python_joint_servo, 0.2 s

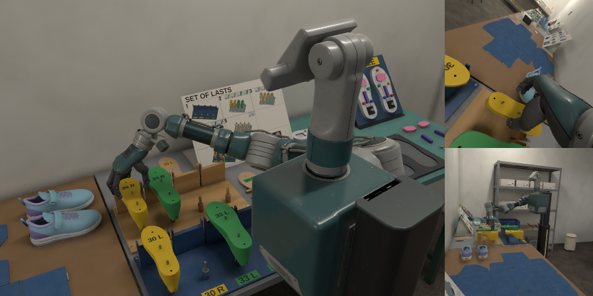R joints 67 -1 -52 57 71 -76 -38, 611 169 151, -1 -1 -100, 12 99 -1, 65, tips 15 7 124, 24 87 126, 7 87 125, -10 40 66, -21 40 59. Torso joints 713. Base. Camera -324 462 880, 71 -46 -53, -56 -83 -3
arm.servo_j([1.163, -0.023, -0.915, 0.989, 1.239, -1.330, -0.670])
arm.gripper.move(0.065)
arm.move_thumb(0.015, 0.007, 0.124)
arm.move_index(0.024, 0.087, 0.126)
arm.move_middle(0.007, 0.087, 0.125)
arm.move_ring(-0.010, 0.040, 0.066)
arm.move_little(-0.021, 0.040, 0.059)
torso.move(0.713)
base.move(0.000, 0.000, 0.000)

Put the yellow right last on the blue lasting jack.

arm.servo_j([1.224, -0.039, -0.972, 0.859, 1.321, -1.276, -0.750])
arm.move_thumb(0.015, 0.006, 0.124)
arm.move_index(0.023, 0.087, 0.126)
torso.move(0.712)
